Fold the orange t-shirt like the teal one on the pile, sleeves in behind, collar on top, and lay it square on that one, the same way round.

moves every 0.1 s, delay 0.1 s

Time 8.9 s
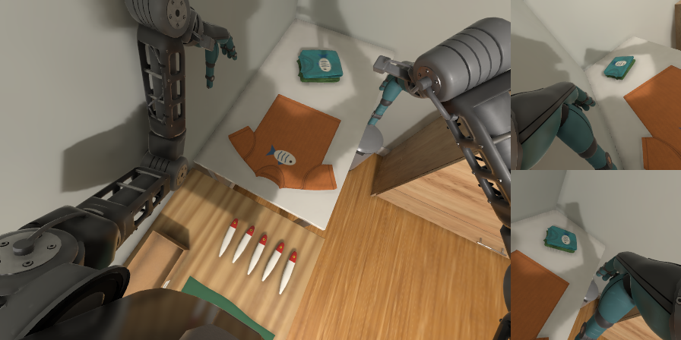C569 R573596335500600500547500588096t515488623i521606624m504606625r487607622e603576236 L474599365499600501453500412096t515512623i521394624m504394625r487393622e437624302

hold
B504500496
B514500485
B528500471
B541501458
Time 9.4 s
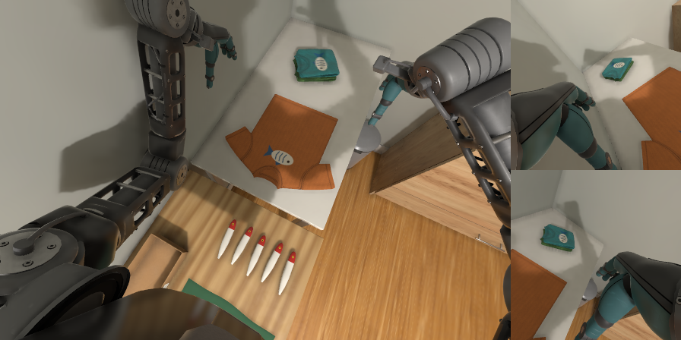C569 R573595328500600499548501588096t515488623i521606624m504606625r487607622e602574230 L475598360499600501452500412096t515512623i521394624m504394625r487393622e436623295

B552502448
B558504441
B561507438
B560510439
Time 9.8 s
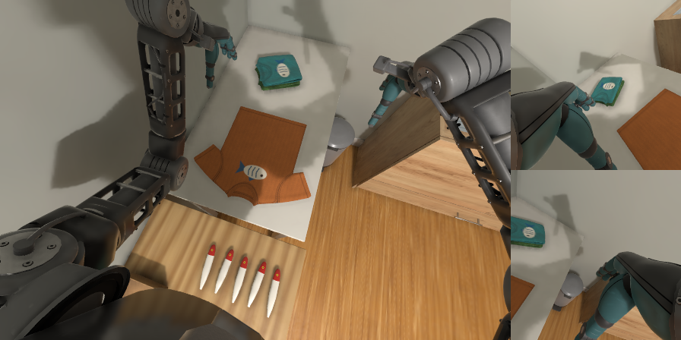C569 R576598327500600500547500588096t515488623i521606624m504606625r487607622e607577228 L478600357499600501453500412096t515512623i521394624m504394625r487393622e441625294

B555512443
B546512451
B535511461
B523508474
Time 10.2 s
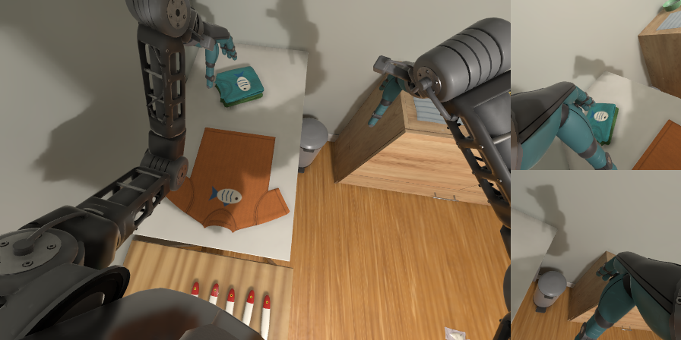C570 R581596323500600500549500587096t515488623i521606624m504606625r487607622e608577223 L483599356499600501451500413096t515512623i521394624m504394625r487393622e443625290

B510503489
hold
hold
hold
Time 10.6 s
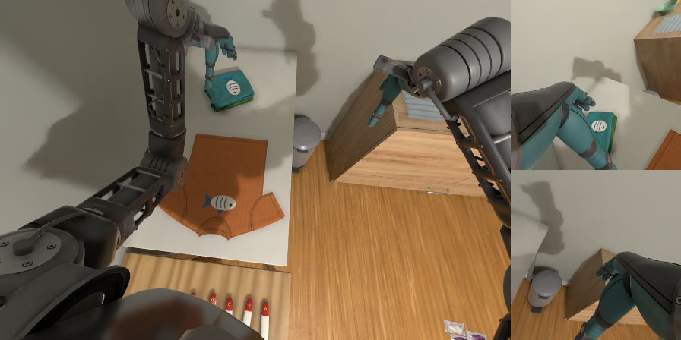C570 R576597328500600500547501588096t515488623i521606624m504606625r487607622e606577229 L478600359499600501453500412096t515512623i521394624m504394625r487393622e440625296

hold
hold
hold
hold
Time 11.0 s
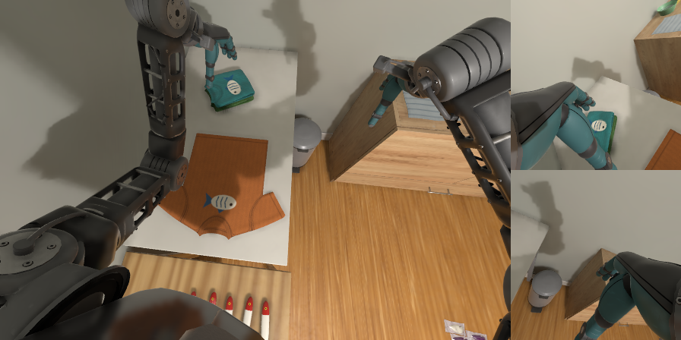C570 R576597328500600500547500588096t515488623i521606624m504606625r487607622e606577229 L478600359499600501453500412096t515512623i521394624m504394625r487393622e440625296

hold
hold
R500501500
Re500497499 L500501500e498498496
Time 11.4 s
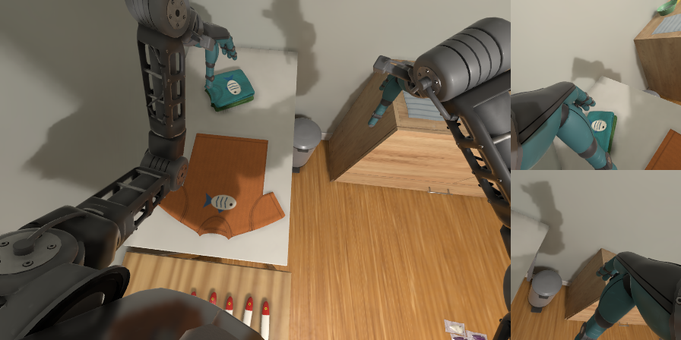C570 R576597328500600500547500588096t515488623i521606624m504606625r487607622e606577229 L478600359499600501453500412096t515512623i521394624m504394625r487393622e440625296

Re501495498 Le497496494
Re501493498 Le497495492
Re501493498 Le497495492
Re501492497 Le496493490
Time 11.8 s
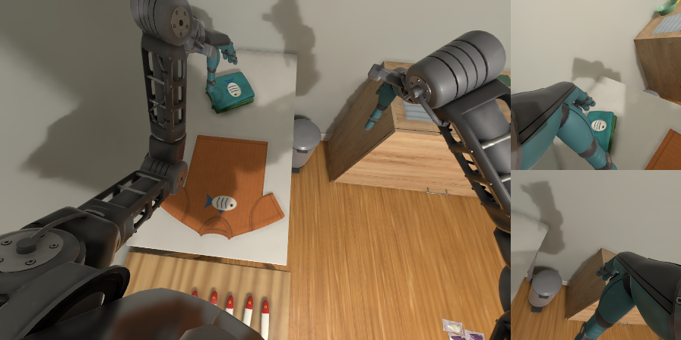C569 R572599326500600500547500588096t515488623i521606624m504606625r487607622e603577227 L474602357499600501453500412096t515512623i521394624m504394625r487393622e436626291

Re501491497 L500501500e495492489
R500501500e501489497 Le495491488
Re501489497 Le495490488
Re500489497 Le495489488
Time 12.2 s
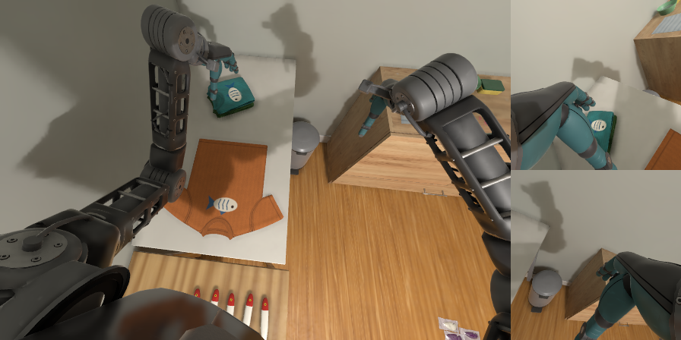C569 R572609327500600500548500588096t515488623i521606624m504606625r487607622e601583226 L475612360499600501451500413096t515512623i521394624m504394625r487393622e433632290

Re500489497 Le495489487
Re500488497 Le495488487
Re500487497 Le495488487
Re500488497 Le496488488
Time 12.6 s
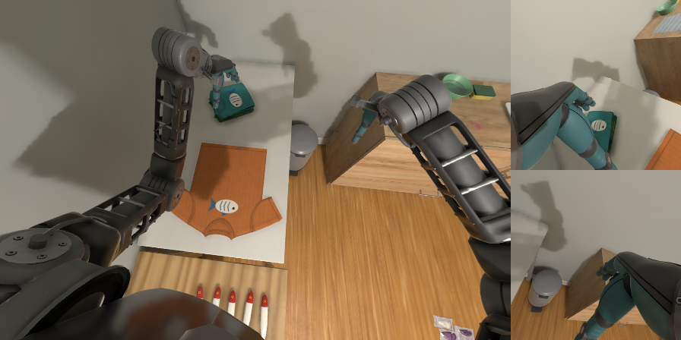C569 R574616330500600500547500588096t515488623i521606624m504606625r487607622e605584228 L476619361499600501453500412096t515512623i521394624m504394625r487393622e434634286

R500500500e499489497 Le496488489
Re499490498 Le497489490
Re499492498 Le497491492
Re500493498 L500499500e498492494
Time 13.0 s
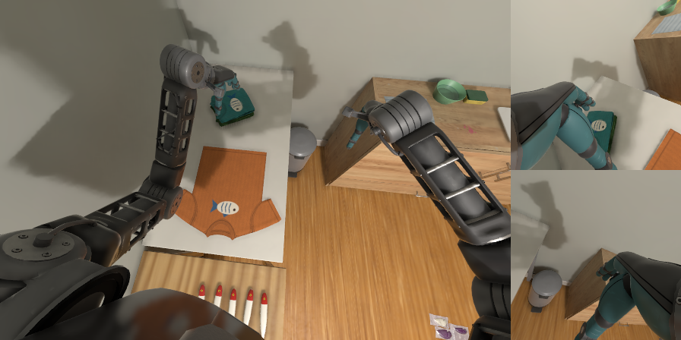C569 R574623328500600500548501588096t515488623i521606624m504606625r487607622e604587225 L476626360499600501452500412096t515512623i521394624m504394625r487393622e432636280

R500499500 Le498494496
hold
hold
hold
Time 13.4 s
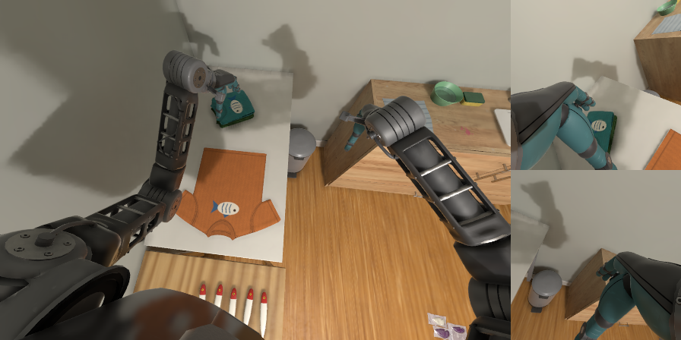C570 R572627325500600500547500588096t515488623i521606624m504606625r487607622e602588222 L474630356499600501453500412096t515512623i521394624m504394625r487393622e429637274

hold
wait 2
R497501500500499502500
R493503500500499505500
R488504501501498507500e500501498
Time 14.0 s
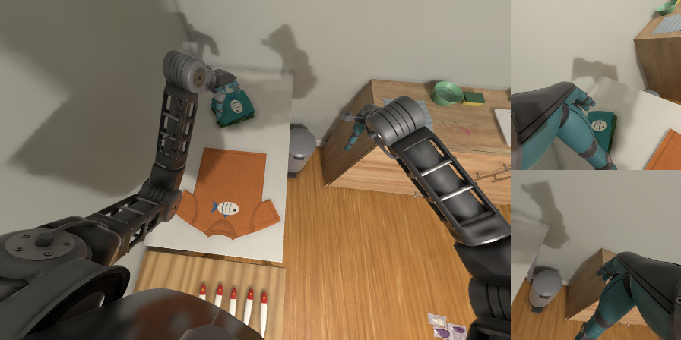C570 R572627325499600500547501588096t515488623i521606624m504606625r487607622e602589222 L474630356499600501453500412096t515512623i521394624m504394625r487393622e429637274

R483505501501497510500e500500499
R480505501501497513500e501502497
R476506501501497516500e500506497
R472503501502497519500e501505496
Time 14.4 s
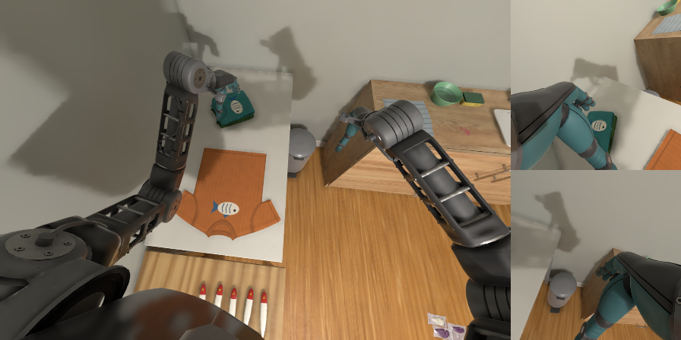C570 R566630325487599500543506590096t515488623i521606624m504606625r487607622e603590221 L474630356499600501453500412096t515512623i521394624m504394625r487393622e429638274

R468501501502498522500e501505495
R466498500503499525500e501506495
R465494501503499528500e501508494
R466489501503500530500e501509493
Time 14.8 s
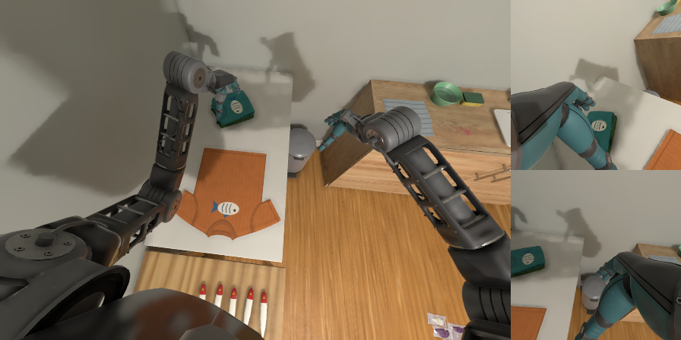C570 R549630326454589502536516592096t515488623i521606624m504606625r487607622e603592219 L474630356499600501453500412096t515512623i521394624m504394625r487393622e429638274

R467483502503502532500e501508493
R471477503503505535500e501508493
R477473505502507537500e500510492
R484468507502509538500e500510492
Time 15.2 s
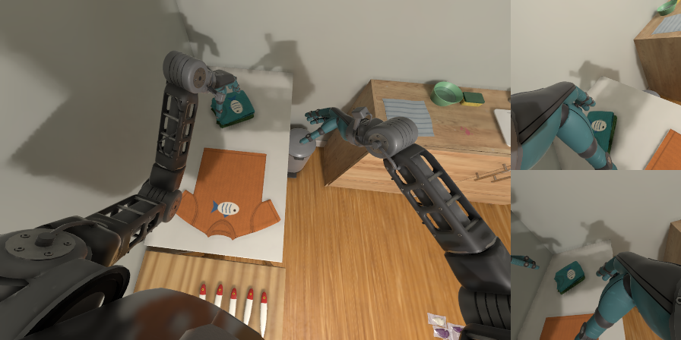C570 R534622327419558507528528592096t515488623i521606624m504606625r487607622e603596217 L474630356499600501453500412096t515512623i521394624m504394625r487393622e429638274

R493466510502511539500e500510492
R504465512500514541500e500510491
R514468514498516542500e499511491
R519474514495518543500e498512492
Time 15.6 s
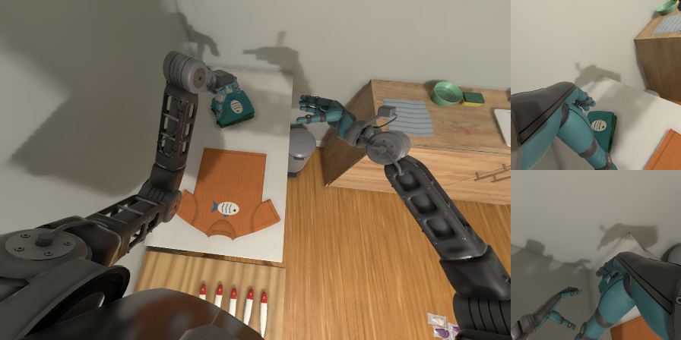C570 R530605332403503523522542588096t515488623i521606624m504606625r487607622e603600213 L474630356499600501453500412096t515512623i521394624m504394625r487393622e429637274

R520483513491518546500e496515493
R517494511487517548500e493517495
R512507508483515550500e490519496
R507520505479514552500e487521496
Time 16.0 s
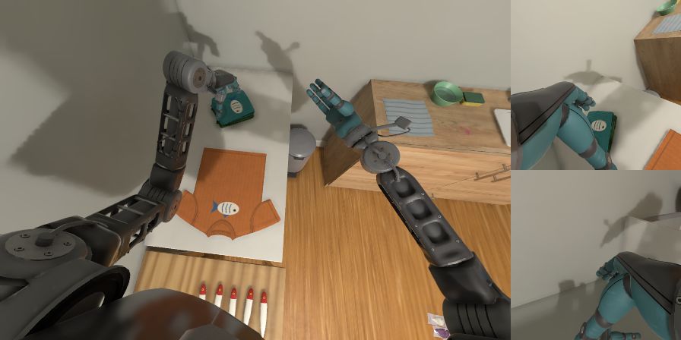C570 R539595338430450550508565576096t515488623i521606624m504606625r487607622e601605211 L474630356499600501453500412096t515512623i521394624m504394625r487393622e429637274

R503534502475514553500
R497546499473513551500
R493555493471513549500
R487561487469513547500
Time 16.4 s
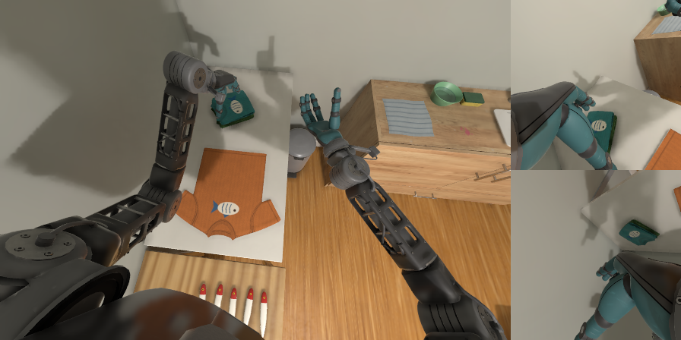C570 R543608341489441580464578552096t515488623i521606624m504606625r487607622e595615209 L474630356499600501453500412096t515512623i521394624m504394625r487393622e429638274

R480566480467513544500
R473567472466513541500
R467565464465512537500
R461561457465510533500
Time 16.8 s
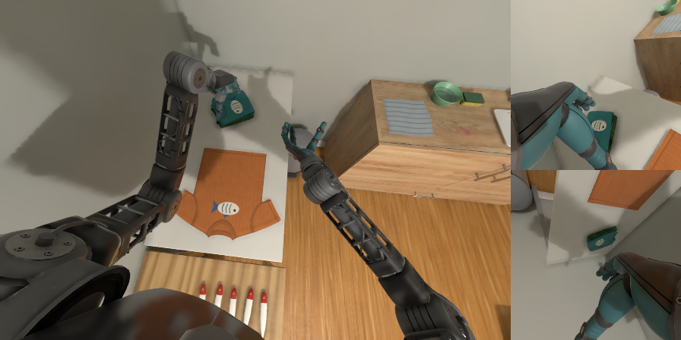C570 R536638333531494595424559528096t515488623i521606624m504606625r487607622e589623207 L474630356499600501453500412096t515512623i521394624m504394625r487393622e429638274

R458554452465509530500
R455546448465509527500
R455538445466507524500
R456529444468505520500
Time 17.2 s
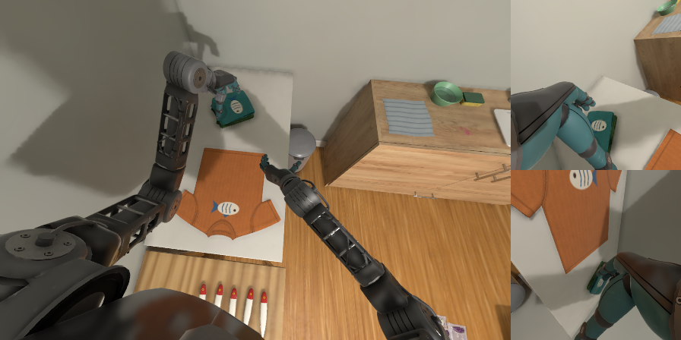C570 R519664312532556576406531517096t515488623i521606624m504606625r487607622e582630203 L474630356499600501453500412096t515512623i521394624m504394625r487393622e429638274

R459521445470504517500
R462514448472503515500
R466508452474502513500
R472504456477501510500
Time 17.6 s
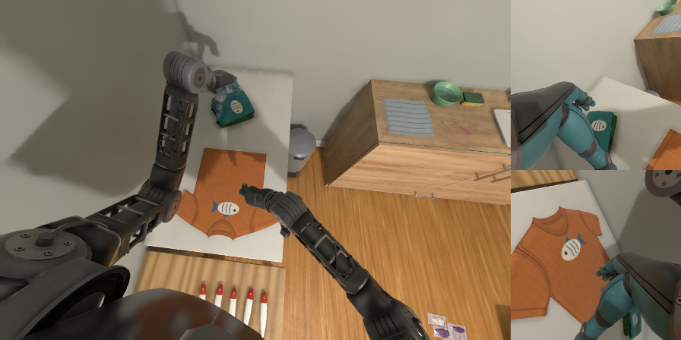C570 R500675286516590541402512513096t515488623i521606624m504606625r487607622e576634200 L474630356499600501453500412096t515512623i521394624m504394625r487393622e429638274

R476500461480500508500
R480498467483499507500
R484497474486499505500
R489498480490500503500
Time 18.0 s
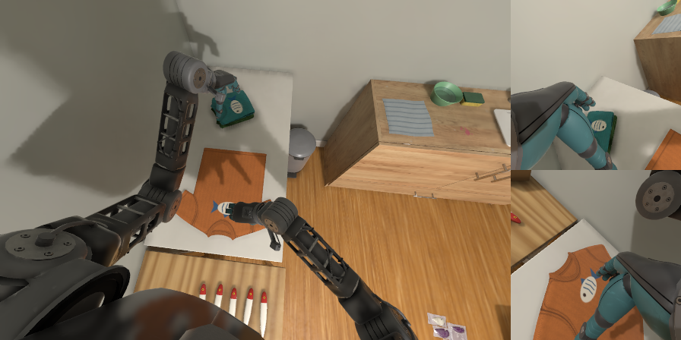C570 R488676268504599511401502511096t515488623i521606624m504606625r487607622e573637198 L474630356499600501453500412096t515512623i521394624m504394625r487393622e429638274

R493498487493500502500
R497499493
R499500498499500501500
hold
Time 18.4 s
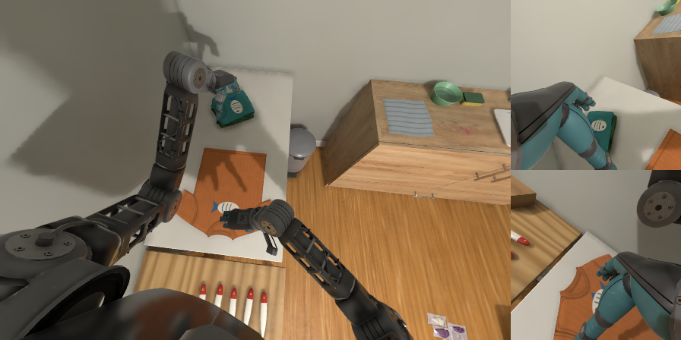C570 R485675261500600500401500511096t515488623i521606624m504606625r487607622e571638198 L474630356499600501453500412096t515512623i521394624m504394625r487393622e429638274

hold
hold
R500502500t500508501i500493501m500492500r500492500 L502506499500503500500t500492501i500507501m500508500r500508500
R500504500t500512501i500488501m500488500r500488500 L504513497500506500500t500489501i500512501m500512500r500512500
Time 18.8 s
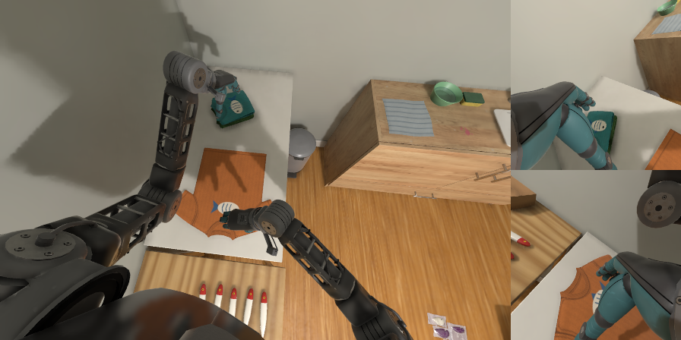C570 R485676261500600500401500511096t515488623i521605624m504606625r487606622e571638197 L474630356499600501452500412096t515512623i521395624m504394625r487393622e429638274

R500506500t500513501i500486501m500488500r500488500 L504518496500508500500t500487501i500514501m500512500r500512500
R500507500t500512500i500489500m500488500r500488500 L505519496500509500500t500488500i500511500m500512500r500512500
R500507500t500512500i500489500m500488500r500488500 L506521496500511500500t500488500i500511500m500512500r500512500
R500507500t500511500i500490500m500488500r500488500 L506523495500512499500t500489500i500510500m500512500r500512500
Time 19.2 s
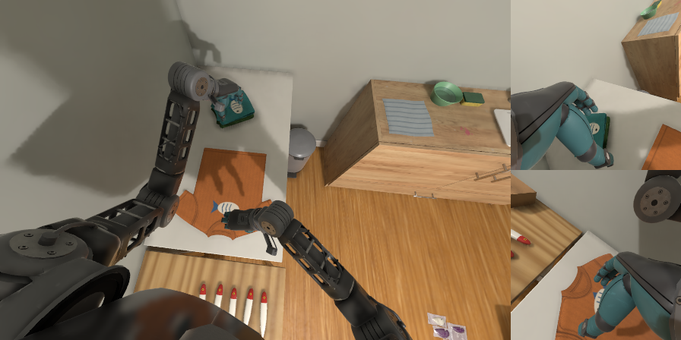C570 R485678261500600500401500511070t515504624i521589626m504590625r488590622e571638197 L476638355499600501442500419070t515496624i521411626m504410625r488410622e427639271

R500508500t500508500i500496500m500498500r500495500 L506525495500512499500t500492500i500504500m500502500r500506500
R499509500t500503500i500497500m500496500r500497500 L507526495500513500500t500497500i500503500m500504500r500504500
R499510501t500508499i500495499 L508528495500514500500t500492499i500505499r500501500
R499510501t501517498i500489499m500493499 L508529494500514500500t501482498i500511499m500507499
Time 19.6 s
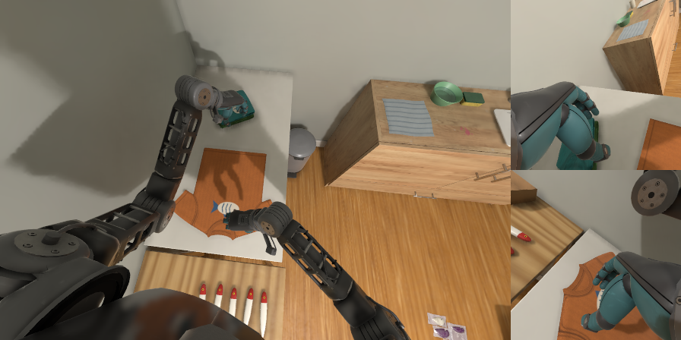C570 R485682261500600500401500511054t515513624i521581626m504583625r488582622e571638196 L479649352499600501427500432054t515487624i521419626m504418625r488419622e424641268

R500510500t500503500i500498500m500498500r500499500 L507529494500514500500t500497500i500502500m500502500
R500510499t500493500i500504500m500501500 L508530494500514500500t500506500i500496500m500499500
R500510500t499489501 L508530494500515499500t499511501
R500510500i500503500m500501500 L508530493500515499500i500497500e500501498
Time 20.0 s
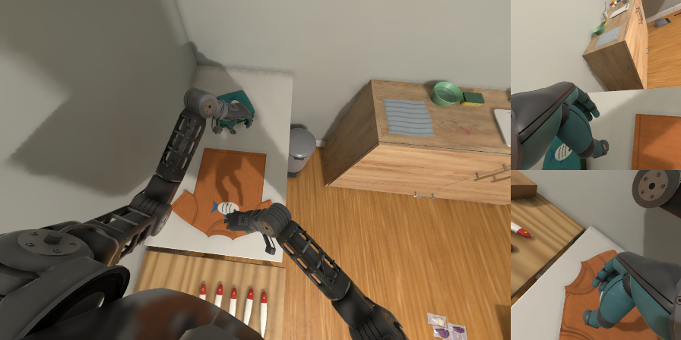C570 R485686261500600500401500511047t515517624i521579625m504580625r488581622e570639196 L483662350499600501414500449047t515483624i521421625m504420625r488419622e422641266

R499510500 L508530494500515500500
R499510500 L509530494500515500500
R499510500 L508529494500514500500
R499510500 L507528494500514500500
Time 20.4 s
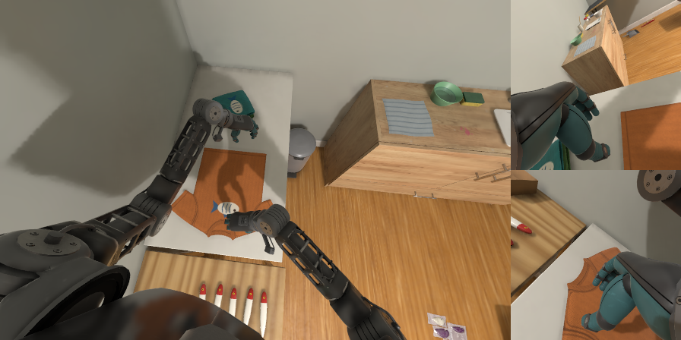C570 R484691261500600500401500511052t515513624i521580625m504580625r488581622e569639195 L486675347500600500405500470052t515486624i521420625m504419625r488419622e421641266

R500510500 L508527494500514500500
R500509500 L507526495500513499500
R500508500 L507525495500512499500
R500508500 L506524495500512500500
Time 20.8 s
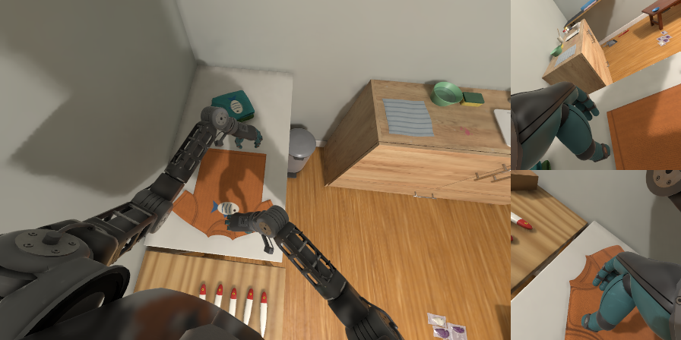C570 R484694261500600500401500511052t515513624i521580625m504580625r488581622e568640195 L489685345500600500401500487052t515487624i521420625m504419625r488419622e422640268

R500507500 L507521496500511500500
R500507500 L506519496500510500500
R500506500 L505517496500508500500
R500505500 L504515497500507500500
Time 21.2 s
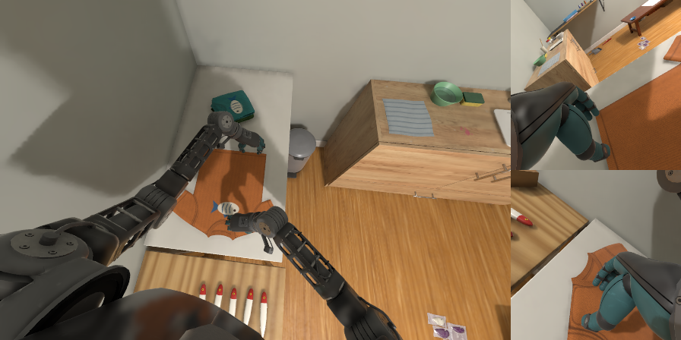C570 R484698261500600500401500511052t515513624i521580625m504580625r488581622e567640194 L492696343500600500400500506052t515487624i521420625m504419625r488419622e425639271

R500503500 L502509499
hold
hold
hold
R499502500 L500502500
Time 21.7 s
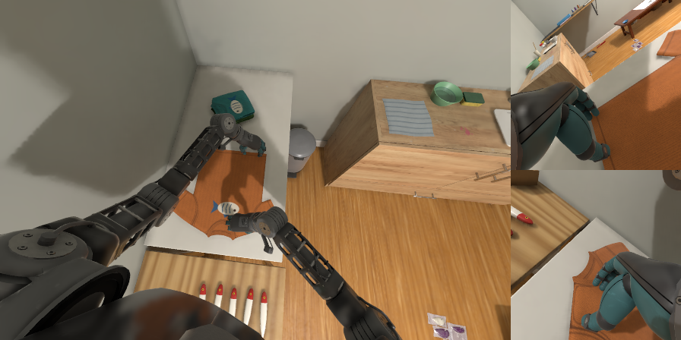C570 R484699261500600500401500511052t515513624i521580625m504580625r488581622e567640194 L493699343500600500401500510052t515487624i521420625m504419625r488419622e426638272

R499503500 L500504500
R499505500 L500505499
R500506500 L499505499
R500506500 L499506499
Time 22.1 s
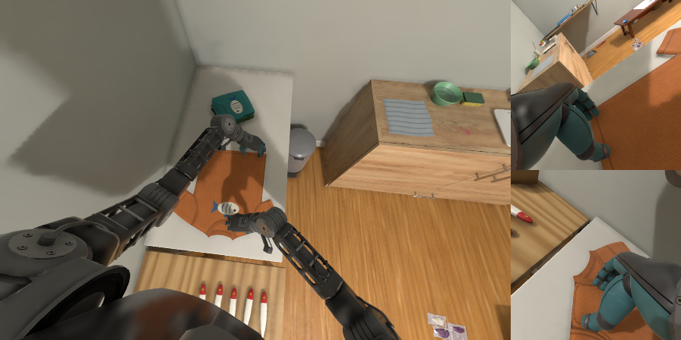C570 R484701261500600500401500511052t515513624i521580625m504580625r488581622e567641194 L493701342500600500401500510052t515487624i521420625m504419625r488419622e427639272

R499506500 L499506500
R499505500 L500505500
R499504500 L500504500
R500502500
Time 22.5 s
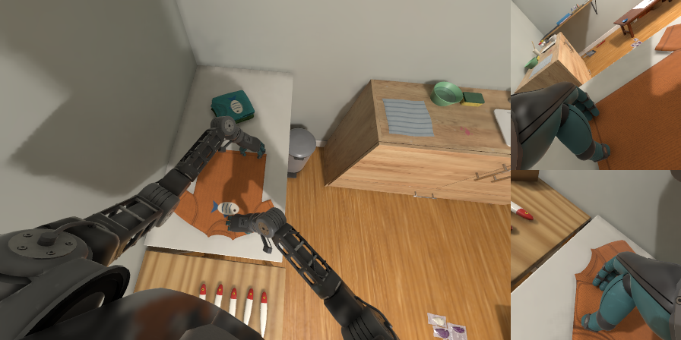C570 R483703261500600500401500511052t515513624i521580625m504580625r488581622e566641194 L492703342500600500401500510052t515487624i521420625m504419625r488419622e427639272

R500501500 L500501500
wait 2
R500501500 L500501500
L500502500
R500502500 L500502500
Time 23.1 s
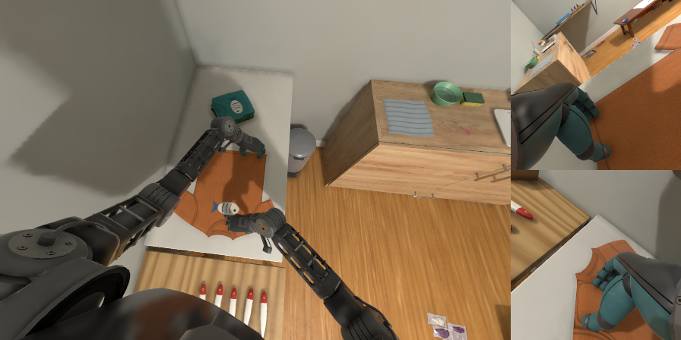C570 R483704261500600500401500511052t515513624i521580625m504580625r488581622e566641194 L492704342500600500401500510052t515487624i521420625m504419625r488419622e427639272

R500502500 L500502500
L500502500
hold
hold
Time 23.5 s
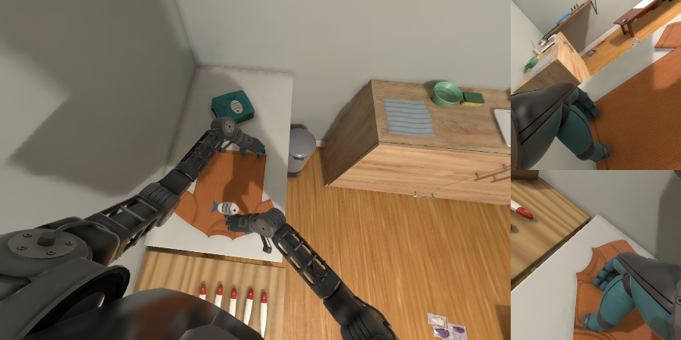C570 R483704261500600500401500511052t515513624i521580625m504580625r488581622e565641194 L492705342500600500401500510052t515487624i521420625m504419625r488419622e427638272

R500502500 L500501500
L500502499
L500502499
Rm500501501
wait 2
R500502500t500506500i500495500m500495500r500495500 L499502500t500494500i500505500m500505500r500505500
R499502500t500505500 L497502500
R498502500t500505500i500495500m500495500r500495500 L496502500i500505500r500505500
R498502499t500504500i500495500m500495500r500495500 L497502499t500495500i500505500m500504500r500505500
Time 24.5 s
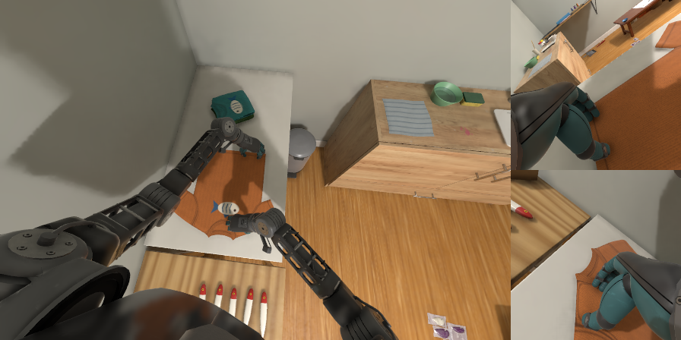C570 R483704261499600500401499511046t515516624i521577625m504577625r488577622e565641195 L492705343500600500401500510046t515484624i521423625m504423625r488422622e427638272

R498502499t500504500i500496500m500496500r500495500 L497502499t500496500m500504500r500505500
R498502499t501504500i500496500m500496500r500495500 L497502499t500496500i500505500m500504500r500505500
R498502499t501505500i500496500m500496500r500495500 L497502499t500496500i500504500m500504500r500505500
R498502499i500496500m500496500r500495500 L497502499t500496500i500505500m500504500r500505500
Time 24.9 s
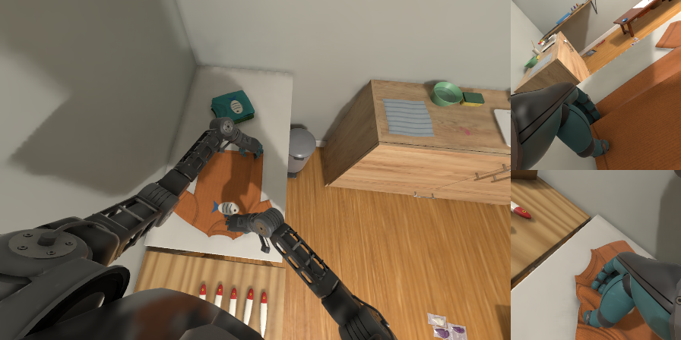C570 R482704261500600500401500511037t514520624i521572625m504571625r488571622e564641195 L491705343500600500401500510037t515480624i521428625m504428625r488428622e427639272

R498502499t500505500i500496500m500496500r500495500 L496502499t500495500i500505500m500504500r500505500
R497502499t500505500i500496500m500496500r500495500 L496502500t500495500i500505500m500504500r500505500
R497502499t500505500i500496500m500496500r500495500 L497502500t500495500i500505500m500504500r500505500
R498502499t500505499i500496500m500496500r500495500 L497502500t500495500i500505500m500504500r500505500
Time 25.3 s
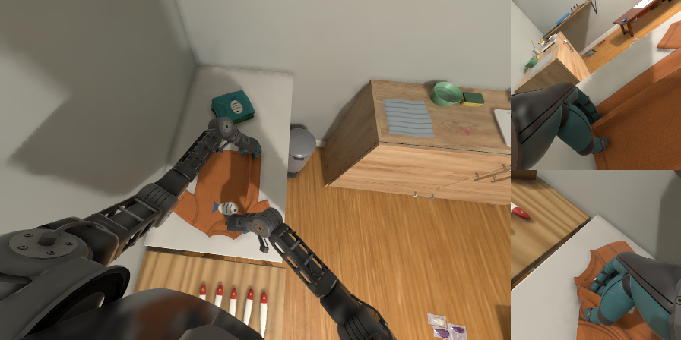C570 R481704261500600500401500511028t515524625i521567625m504567625r488565622e564641195 L490705343500600500401500510027t515475625i521434625m504433625r488434622e426639272

R498502499t501506500i500496501m500496501r500495500 L496502499t500495500i500505500m500504501r500505500
R497502500i500496500m500496500r500495500 L496502499t500495500i500505500m500504501r500505500
Rt501504500i500495500m500495500r500494500 L496502500t500495500i500505500m500505500r500505500
R498502499t500505500i500495500m500495500r500494500 L497503500t500495500i500505500m500505500r500505500
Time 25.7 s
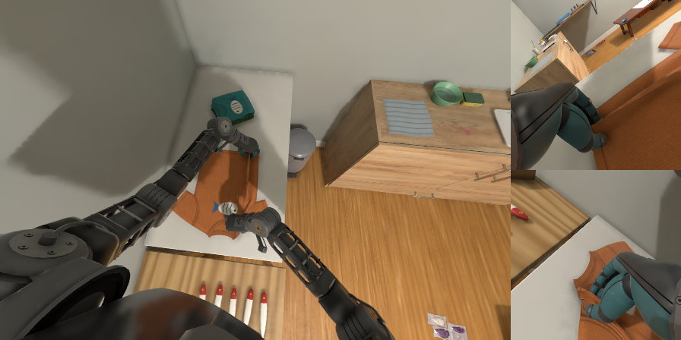C570 R479704261500600500401500511017t515530625i521561625m504561625r488559622e563642196 L489705343500600500401500510016t515470625i521439626m504438626r488441622e425639272

R498502499t500506500i500495500r500494500 L496503500t500494500i500506500m500505500r500505500
R498502499i500495500m500495500r500494500 Lt500494500i500506500m500505500r500505500
R498502499t501506500i500495500m500495500r500494500 L496503499t500494500i500506500m500505500r500506500
R498503499t501507500i500494500m500495500r500495499 L496503499t499494500i500507499m500505500r500506500
